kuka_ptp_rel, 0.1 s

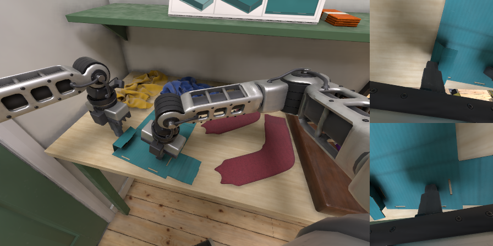R joints 76 30 -92 112 -113 75 126, 403 -37 14, 17 18 -97, -66 -71 -25, 0. L joints 86 20 -92 77 -93 86 14, 506 73 54, 0 0 -100, -68 -73 0, 0. Torso joints 353. Base. Head -18 45. Camera 117 -26 429, 68 -23 -70, -32 -95 0

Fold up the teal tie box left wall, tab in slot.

L: PTP_REL {A1 -0.24, A2 -0.11, A3 -0.12, A4 -0.06, A5 -0.17, A6 -0.24, A7 0.07}
